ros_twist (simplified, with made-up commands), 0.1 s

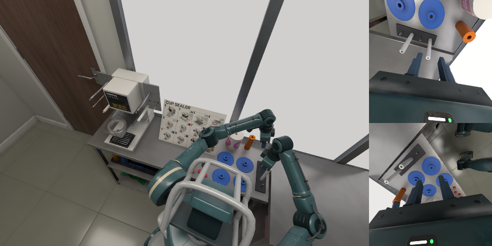R 480 -3 254, 0 0 -100, -100 -8 0, 38. L 626 89 229, 14 -20 -97, 83 56 0, 38. Base. Camera -105 -49 1077, 43 48 -76, 76 -65 3

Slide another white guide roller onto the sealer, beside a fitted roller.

right_twist: {linear: {x: 0.000, y: 0.000, z: 0.000}, angular: {x: 0.00, y: 0.00, z: 0.00}}
right_gripper: {position: 0.038}
left_twist: {linear: {x: 0.000, y: 0.000, z: 0.000}, angular: {x: 0.00, y: 0.00, z: 0.00}}
left_gripper: {position: 0.038}
cmd_vel: {linear: {x: 0.116, y: -0.074}, angular: {z: -0.17}}
